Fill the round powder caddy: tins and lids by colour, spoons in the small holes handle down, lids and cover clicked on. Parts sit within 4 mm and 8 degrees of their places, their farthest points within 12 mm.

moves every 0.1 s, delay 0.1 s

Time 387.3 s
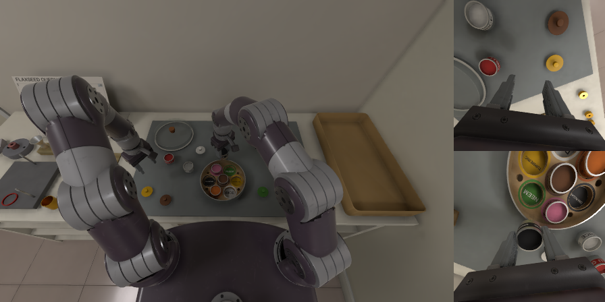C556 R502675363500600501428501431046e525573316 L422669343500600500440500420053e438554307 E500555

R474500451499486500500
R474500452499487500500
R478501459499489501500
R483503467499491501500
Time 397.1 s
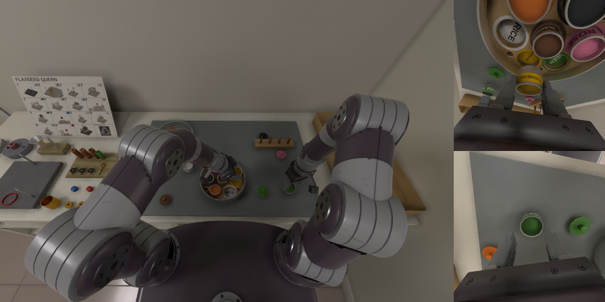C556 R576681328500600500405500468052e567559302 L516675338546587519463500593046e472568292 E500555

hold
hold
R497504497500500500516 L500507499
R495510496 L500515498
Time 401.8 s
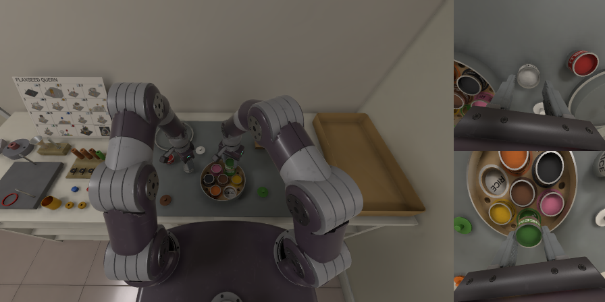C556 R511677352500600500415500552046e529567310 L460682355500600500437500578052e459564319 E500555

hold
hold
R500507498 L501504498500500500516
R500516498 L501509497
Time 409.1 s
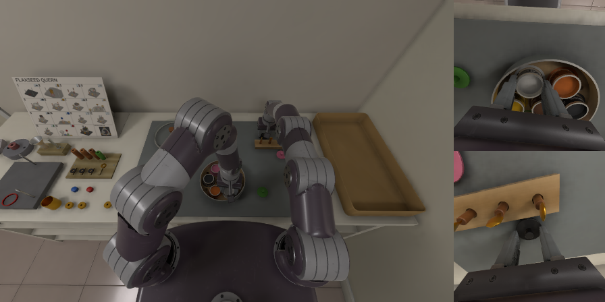C556 R558693406500598518400500504038e554603335 L508689324500600500401500516047e494565306 E500555

L500499499500500500506
hold
hold
R500494499 L499495499
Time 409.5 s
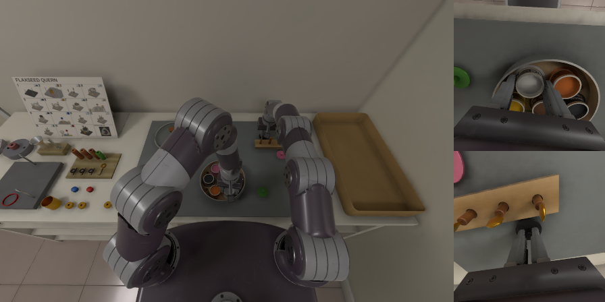C556 R558693406500598518400500504012e554603335 L508689324500600500401500516053e494565306 E500555

R500483499 L499485499
R498468498500499500500 L492478499
R495455495500496500500 L474478499499500500500
R488452488500494500500 L457484500498499500500
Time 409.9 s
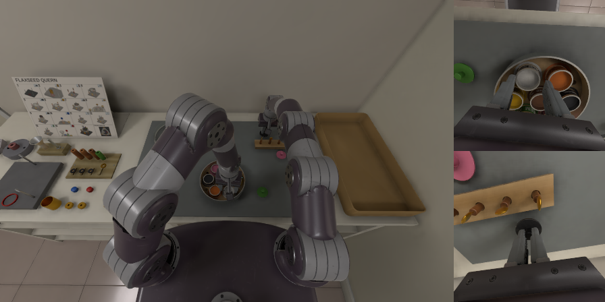C556 R558684406500598518400500502012e554598334 L505683324500600500401500516053e491561303 E500555

R477462477499493500500 L449492500498499501500
R467476468499492499500 L446497501498499501500
R461490462499492499500 L446499501498499501500
R458497459499492500500 L446500500497499501500
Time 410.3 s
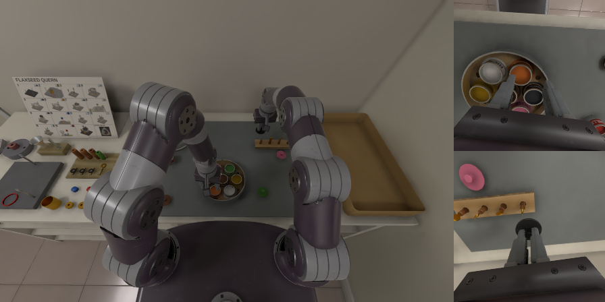C556 R548670397499598518400501492011e550580327 L485679325500600497401501515053e478556305 E500555

R457500458499492501500 L446500500
R458500459499492501500 L446500500498499502500
R458500459499492500500 L446500500498499502500
R458500459499492500500 L447500501498499502500
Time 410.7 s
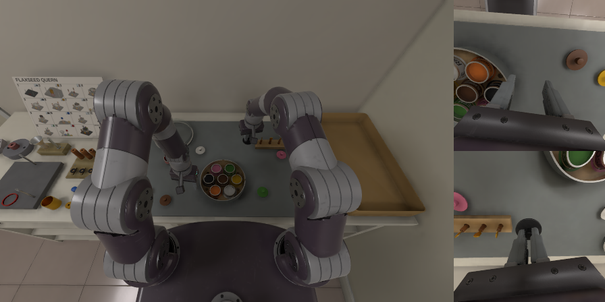C556 R530670380497598518402500481011e542570318 L463679325500600493401501514053e463555308 E500555

R458500458499492501500 L447500501498499502500
R458500458499492501500 L446500501498499502500
R459499459499492500500 L446500500498499501500
R458500459499492500500 L446500500497499501500
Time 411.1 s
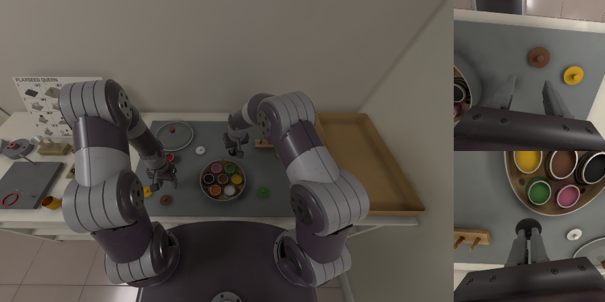C556 R513670364495598517405500470011e533564309 L441680326500600490401501512053e448556309 E500555

R458500459500492501500 L447501501497499502500
R458501458500492501500 L451504501498499502500
R460504459499492501500 L461508500499499502500
R465511464499492500500 L473509499
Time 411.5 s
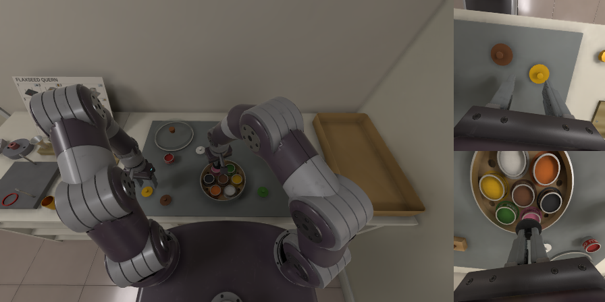C556 R495670348493598517409501459011e525561301 L420681327500599487401501511053e435559309 E500555

R476520475499494500500 L487505500499500501500
R487522486499496501500
R496513493 L501500500
R500503497
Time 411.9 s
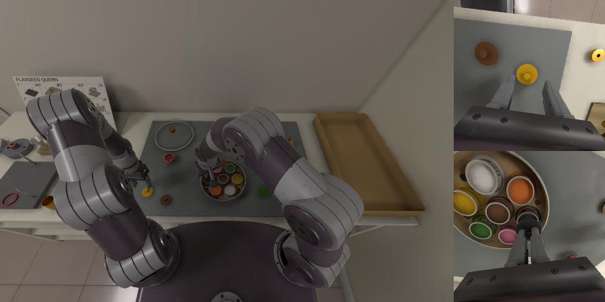C556 R486678339492599515412500453011e518565298 L415683327499599486401501511053e430562310 E500555

hold
hold
hold
hold
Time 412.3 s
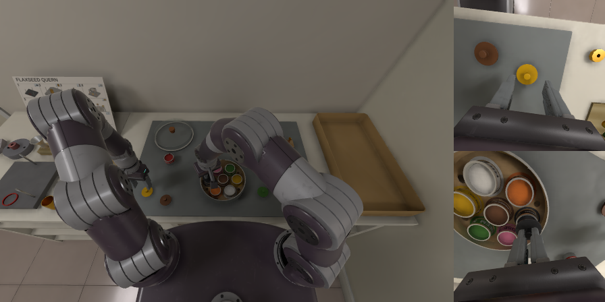C556 R486678339492599515412500452011e517565298 L415683327499599486401500511053e430563310 E500555

R501500500 L502498499
R502500500
hold
hold
hold
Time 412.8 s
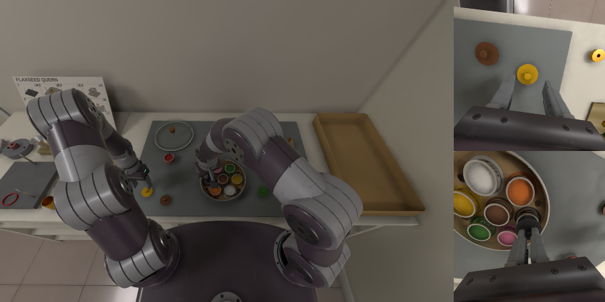C556 R486678339492599515412500452011e517565299 L415683327499599486401500511053e430562310 E500555

R501504499 L503507498500500500485
R502508499 L505514497
R502507500 L504517498
R501504500 L502516499
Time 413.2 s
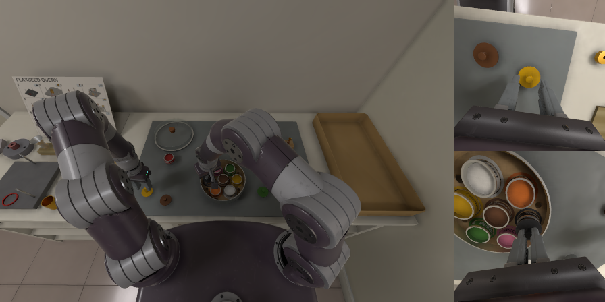C556 R486681339492599515412500452011e517566299 L417687327499599486401501511038e430565311 E500555

R501503499 L501513499
R501503498 L501509498
R501505499 L501504499
R501507499
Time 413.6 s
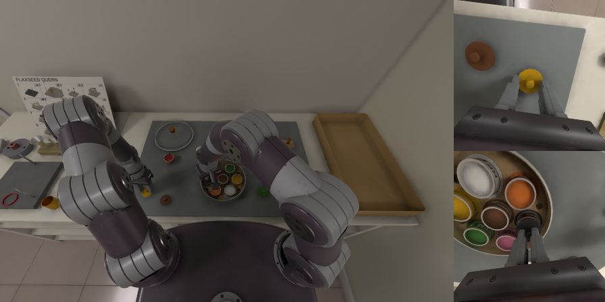C556 R486682339492599515412500452011e516568300 L417692326499599486401501511038e429569314 E500555

R501510499
R501515499
R501517499
hold
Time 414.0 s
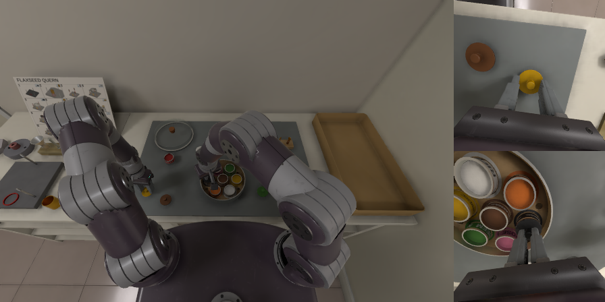C556 R486683341491598516412500453011e515569302 L416693327499599486401500511038e428570316 E500555

R502510499
R502503499
R502501499
hold
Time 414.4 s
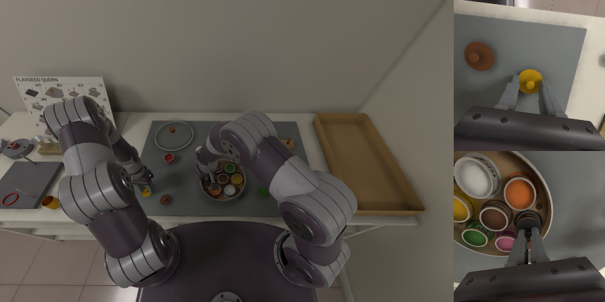C556 R486683339491598515412500452011e516568300 L417693327499599486401501511038e429570314 E500555

R502501498
hold
R502501498500500500526 L501499499500500501462
hold
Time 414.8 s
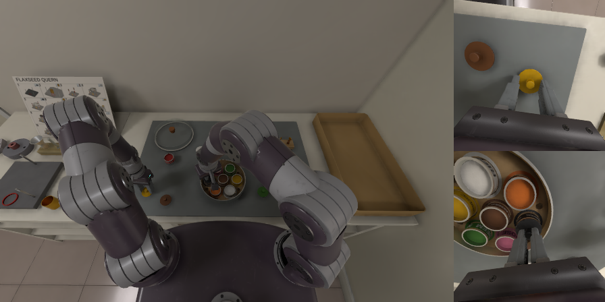C556 R486683339491598515412500452013e516568300 L417692327499599486401500511032e429570314 E500555

hold
hold
R501497499 L500497499
R501487499 L501487499
R505477500 L503474500500502500500
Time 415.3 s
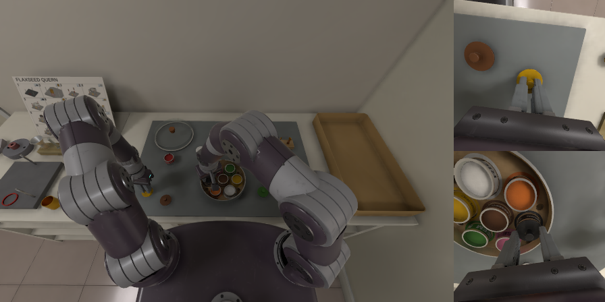C556 R486683339491598515412500452037e516568300 L417692326498599486401500511013e429569314 E500555

R522476502499499499500 L512462500500504500500
R541482505498498499500 L522456501500505500500
R552490507498498499500 L535463503500506499500
R555497508498499499500 L546476505500506499500
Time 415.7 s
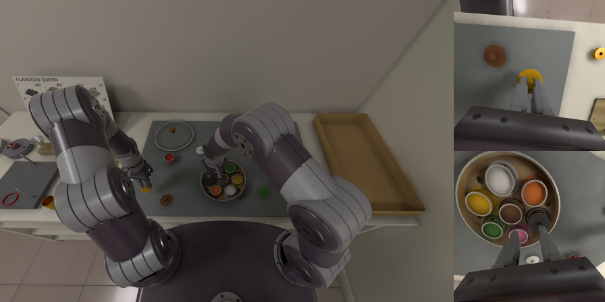C556 R495675340492599514413500451037e523561299 L421678327497599487401499515013e436558308 E500555

R554500508498499498500 L552489505500506499500
R554500508498498498500 L554496505499506499500
R554500508498498498500 L556499505499506499500
R555500507 L557500505500506499500
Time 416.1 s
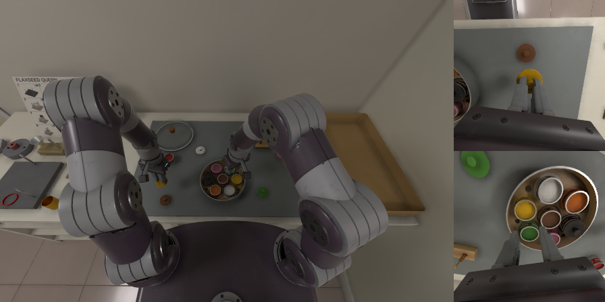C556 R517674343492599511414499449037e535559301 L441672329496599487403499524013e449553306 E500555

R555499507499499498500 L556500505501506499500
R555499507499498497500 L556500505500506499500
R555500508498498497500 L556500505500506499500
R555500508 L556500505500506498500
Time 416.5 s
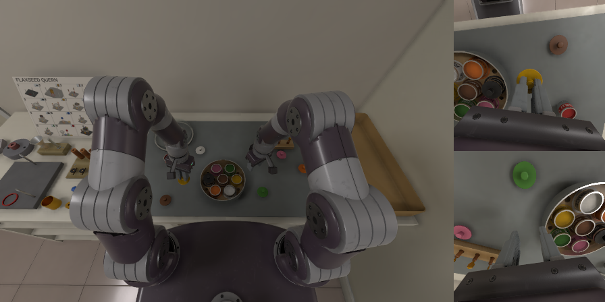C556 R539674346494599508415499447037e547558303 L464672332494599487405499532013e463553307 E500555

R555500508498499498500 L556500505500506498500
R555500508498498497500 L556500505500506499500
R555500507498498497500 L556500506500506499500
R554500508 L555501505500506499500
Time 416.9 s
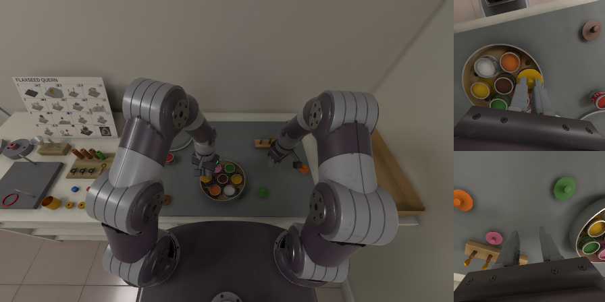C556 R562674349495600505417499445037e558560306 L486672334493599487409499541013e477555307 E500555

R554500508499498498500 L555504505500506499500
R554502508498498497500 L552507505500506499500
R552507507498498497500 L541513504500505499500
R549513507499499497500 L528517502500503499500
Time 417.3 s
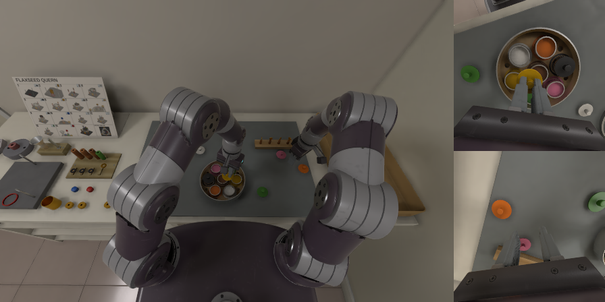C556 R584674353497600502418499443037e570564309 L509673337492599488413499548013e490561308 E500555

R536520505499499497500 L514513500
R521523503 L504505499500501499500
R508515500
R502505499
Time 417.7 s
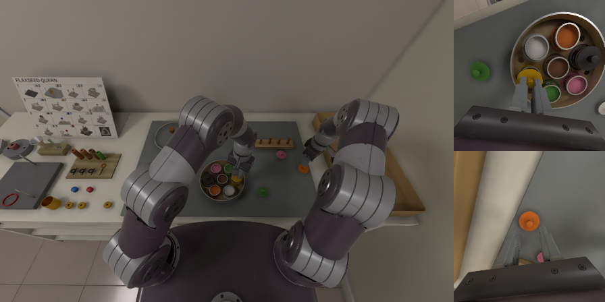C556 R599682354499600500419499441037e578572313 L516678337492599488414500551013e495567309 E500555

R500500499
hold
hold
hold
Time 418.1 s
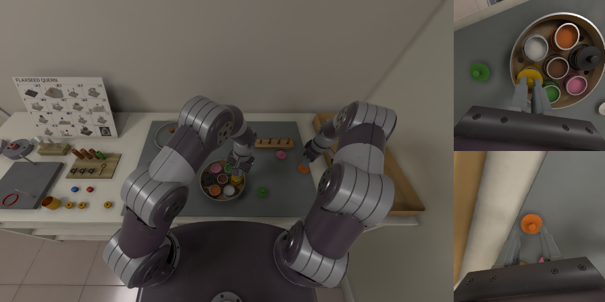C556 R600684355500600500419500441037e579574314 L517678337492599488414500551013e495567309 E500555

R498499499 L498499500
hold
L498499499
hold
hold
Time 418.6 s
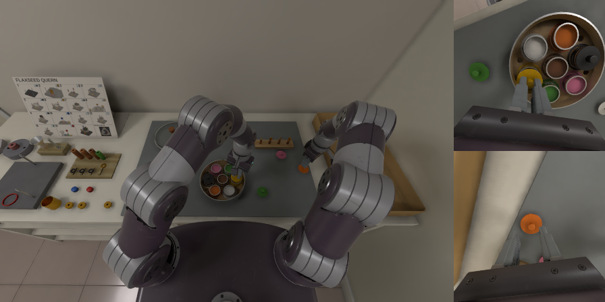C556 R600684355500600500419500441037e579573313 L516678337492599488414500551013e495567309 E500555

R497506498 L499505499
R495513497 L498510498
R496517498 L498509499
R498516499 L499505499
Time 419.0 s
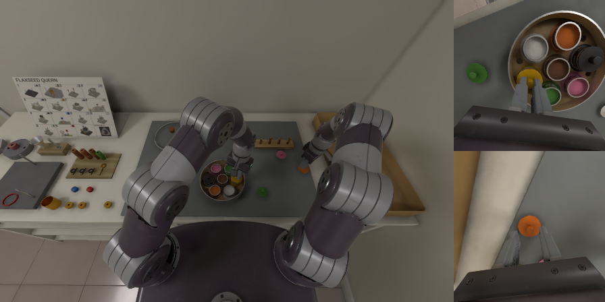C556 R599688354500600500419500441037e579575314 L516681337492599488414500551013e495568310 E500555

R499513498 L499503499
R499509499 L499503499
R499504499 L499505499
L499507499
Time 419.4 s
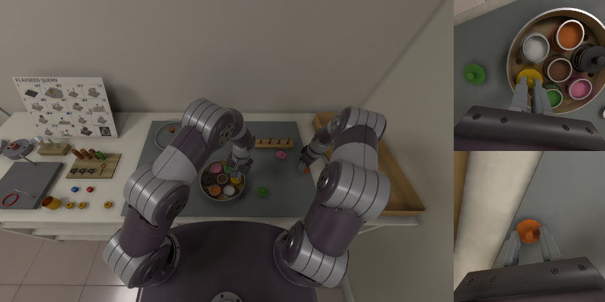C556 R599693354500600500419500441037e580579316 L516683337492599488414500551013e496569311 E500555

L499510499
L499515498
L499517498
R500500501
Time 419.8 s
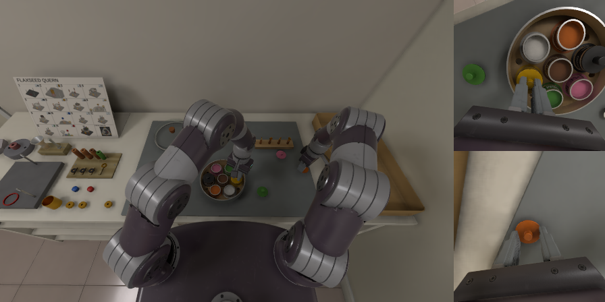C556 R599693355500600501419500441037e580580318 L516684338492599488414499551013e497571312 E500555

L498510498
L499503498
L499502498
hold
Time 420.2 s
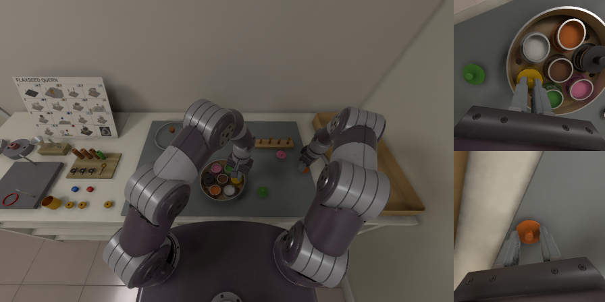C556 R599693354500600500419500441037e580580317 L516683337492599488414500551013e496570311 E500555

hold
hold
L499499499
hold
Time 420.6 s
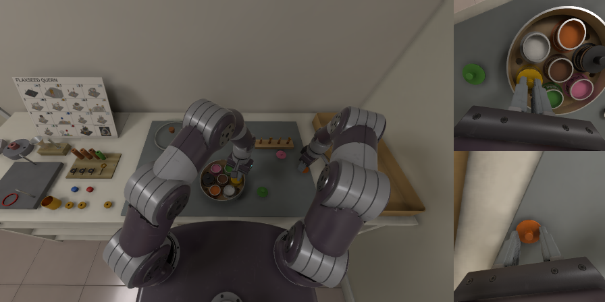C556 R599693354500600500419500441037e580580316 L516683337492599488414500551013e496570311 E500555

hold
hold
R499499499500500500462 L499499499500500500525
hold
hold
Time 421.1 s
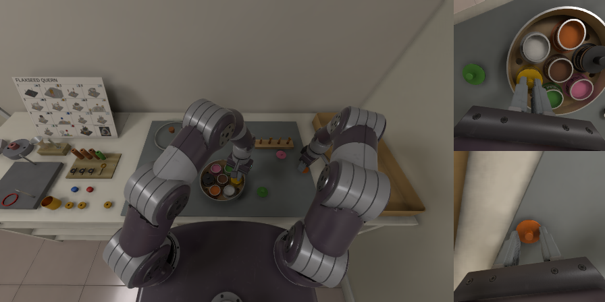C556 R599693354500600500419500441037e580580316 L516683337492599488414500551016e496570311 E500555

hold
R499498499
R499489499500499500500 L499491499
R498477499 L498480499501498500500
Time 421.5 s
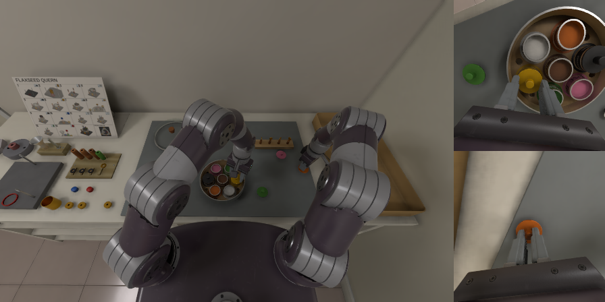C556 R599693354500600500419500441013e580580316 L516683337492599487414500551038e496570311 E500555

R491464497500499500500 L489469501502494499500
R482457493 L477463503502489499500
R470461490499498500500 L464470507502486499500
R459472488 L454482510502485499500
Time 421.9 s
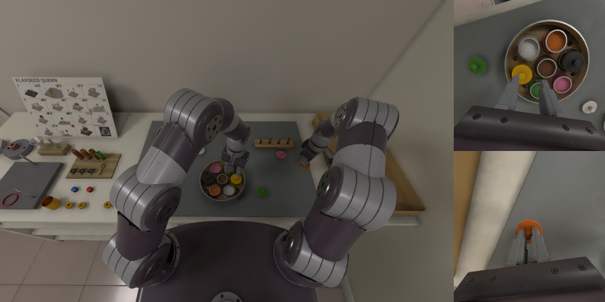C556 R594678353500600501420501440013e576569312 L510670338495599490409500542038e490561307 E500555

R452485486499498500500 L448493511502485500500
R449495484 L448498512502486500500
R448499484500498501500 L448499512502486500500
R447500483 L447499512502485500500
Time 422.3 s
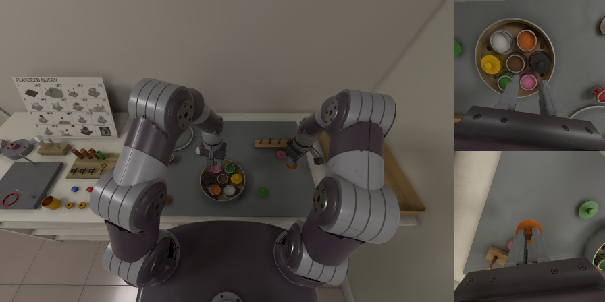C556 R575673347501600500422501438013e565560306 L490667344499600492402500521038e477555307 E500555

R447499483500498501500 L446500511503485501500
R447499483 L446500512503485501500
R447500484500498501500 L447500512503485501500
R447500484 L447500512503485501500
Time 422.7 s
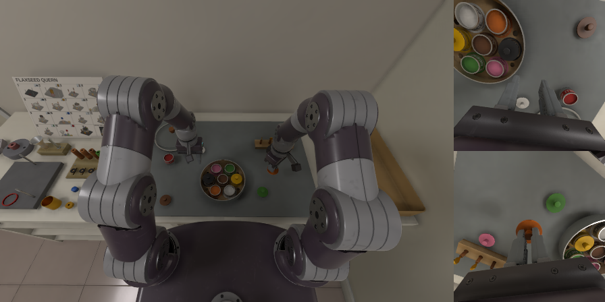C556 R553672341501600500423501436013e553557303 L468667349500600495400500499038e465554309 E500555

R447500484499498501500 L447500512503485501500
R447500483 L447500512503485501500
R447500484500498502500 L454502510502487501500
R447499484 L463503508502490502500
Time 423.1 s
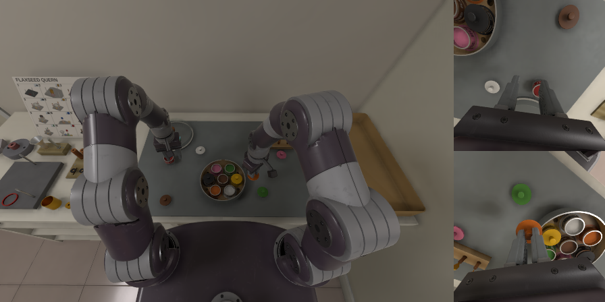C556 R531673335501600500425501434013e542556300 L446667354501600499402501478038e453556311 E500555

R448499483500498501500 L478502505502494502500
R448500483
R449503484499499501500
R450506484499499502500 L501499499500500500500
